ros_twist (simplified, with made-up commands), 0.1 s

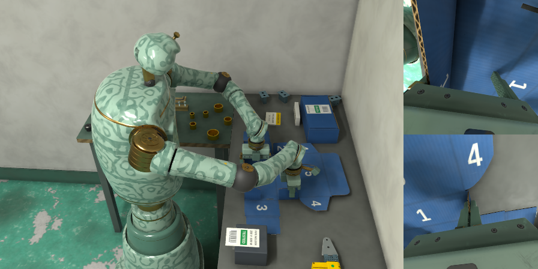R 576 -88 39, 5 -2 -100, -8 -100 2, 2. L 450 79 17, -4 -14 -99, 100 -8 -3, 100. Base. Camera 260 -1200 1222, -2 79 -61, 100 -2 -5

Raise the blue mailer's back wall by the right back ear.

right_twist: {linear: {x: -0.088, y: 0.003, z: 0.067}, angular: {x: -0.07, y: -0.61, z: -0.05}}
right_gripper: {position: 0.003}
left_twist: {linear: {x: 0.000, y: 0.000, z: 0.000}, angular: {x: 0.00, y: 0.00, z: 0.00}}
left_gripper: {position: 0.100}
cmd_vel: {linear: {x: 0.000, y: 0.000}, angular: {z: 0.00}}
